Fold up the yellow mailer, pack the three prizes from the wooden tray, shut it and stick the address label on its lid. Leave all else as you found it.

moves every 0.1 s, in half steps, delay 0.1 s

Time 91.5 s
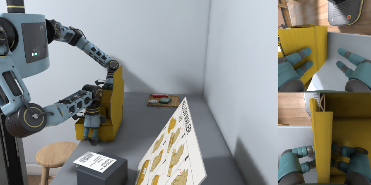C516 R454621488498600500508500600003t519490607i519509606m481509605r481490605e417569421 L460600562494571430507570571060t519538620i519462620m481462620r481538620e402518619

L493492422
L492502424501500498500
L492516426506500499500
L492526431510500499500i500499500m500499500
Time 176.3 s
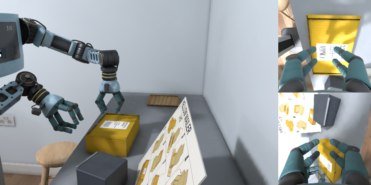C516 R446582448577562486439579511026t519479631i519521631m481521631r481479631e373566388 L472586497500600499598500482041t519529631i519472631m481472631r481529631e430535561

L525436610
L523436614
L523436614
L521438608
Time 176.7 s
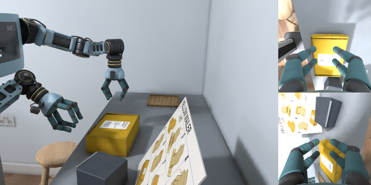C516 R446581447577562486439579511026t519479631i519521631m481521631r481479631e373565386 L476576515500600499598500482040t519528631i519472631m481472631r481528631e427530571

L516456579
L509474546
hold
R497500498
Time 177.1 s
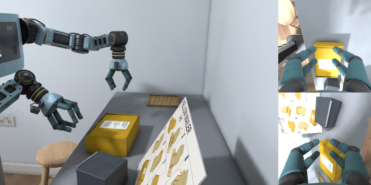C516 R446581447578562486439579511026t519479631i519521631m481521631r481479631e373565386 L479570527500600499598500482040t519528631i519472631m481472631r481528631e424526579

hold
hold
hold
hold
